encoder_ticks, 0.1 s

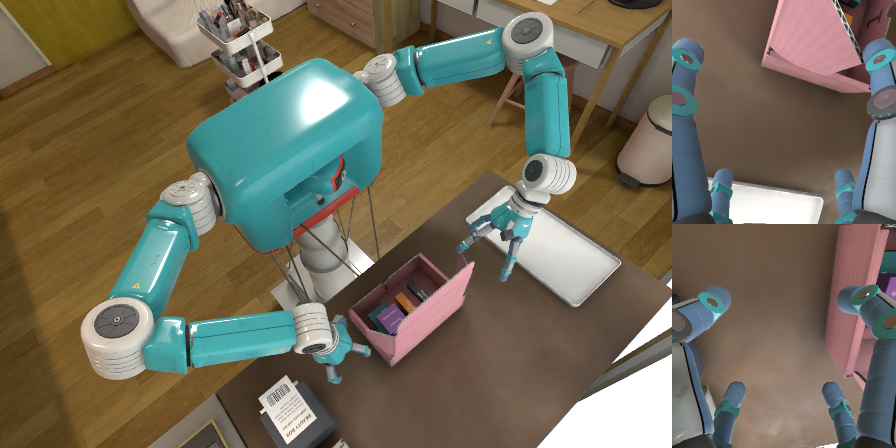R joints 101 64 -102 115 104 -59 21, 421 -197 873, -1 15 -99, 72 68 10, 95, tips 0 -55 123, 54 0 123, 0 54 123, -54 0 123. L joints 103 66 -103 98 136 -55 96, 477 185 926, -7 -49 -87, -42 -77 47, 126, tips 0 72 123, 73 0 123, 0 -73 123, -73 0 123. Torso joints 368. Base. Camera 690 -262 1739, -51 25 -82, 61 78 -14
3202,2777,892,3357,3231,1378,2286,95,0,-55,123,54,0,123,0,54,123,-54,0,123,3215,2798,875,3160,3596,1424,3145,126,0,72,123,73,0,123,0,-73,123,-73,0,123,368,0,0,2048

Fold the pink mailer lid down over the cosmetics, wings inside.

3202,2777,891,3358,3231,1378,2286,96,0,-55,123,55,0,123,0,54,123,-55,0,123,3163,2778,922,3069,3684,1440,3163,126,0,73,123,73,0,123,0,-73,123,-73,0,123,368,0,0,2048
